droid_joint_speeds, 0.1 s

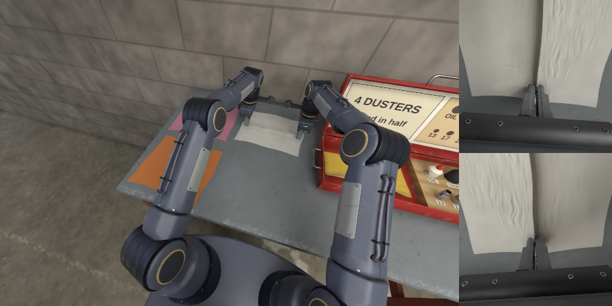R joints -12 63 -2 43 -18 79 -71, 652 -114 14, 0 0 -100, 100 -6 0, 3. L joints -13 66 -8 36 -13 81 -82, 667 124 14, 0 0 -100, -100 6 0, 3. Torso joints 384. Base. Camera 45 22 590, 59 18 -79, 29 -96 0

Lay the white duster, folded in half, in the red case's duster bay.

[-0.05, -0.13, 0.01, -0.07, 0.01, 0.21, -0.01, 0.96, -0.03, -0.11, 0.04, -0.13, 0.01, 0.24, -0.07, 0.96, 0.001, 0.000, 0.000, 0.00]
